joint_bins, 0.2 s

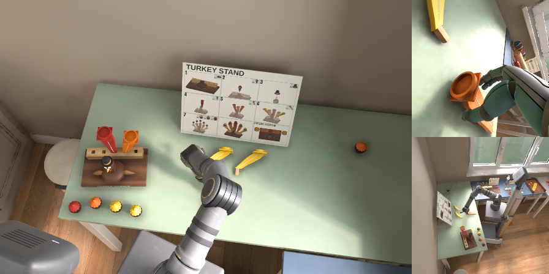R joints 11 63 38 97 114 -78 -36, 417 43 33, -25 3 -97, 5 -100 -4, 55, tips 13 6 105, 18 73 105, 4 74 105. Torso joints 586. Base. Camera -3 -155 1474, 38 21 -90, 43 -90 -2

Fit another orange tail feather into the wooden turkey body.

128 129 128 128 128 128 128 172 128 128 128 127 128 128 128 128 128 128 128 128 128
